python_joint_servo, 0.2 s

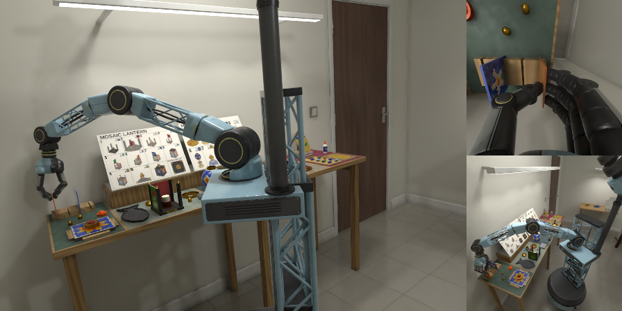R joints 21 62 8 48 -2 66 -54, 953 -254 118, 10 7 -99, 79 60 12, 0, tips 0 -12 175, 30 9 177, 0 9 177, -30 9 178. Torso joints 521. Base. Camera 20 1085 502, 5 -98 -20, -100 -4 -9
arm.servo_j([0.363, 1.079, 0.141, 0.846, -0.028, 1.146, -0.936])
arm.gripper.move(0.000)
arm.move_thumb(0.000, -0.012, 0.175)
arm.move_index(0.030, 0.009, 0.177)
arm.move_middle(0.000, 0.009, 0.177)
arm.move_ring(-0.030, 0.009, 0.178)
torso.move(0.521)
base.move(0.000, 0.000, 0.000)

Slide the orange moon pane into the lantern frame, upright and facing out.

arm.servo_j([0.363, 1.075, 0.141, 0.844, -0.028, 1.151, -0.935])
arm.move_thumb(0.000, 0.009, 0.163)
arm.move_index(0.030, -0.001, 0.173)
arm.move_middle(0.000, -0.001, 0.172)
arm.move_ring(-0.030, -0.002, 0.173)
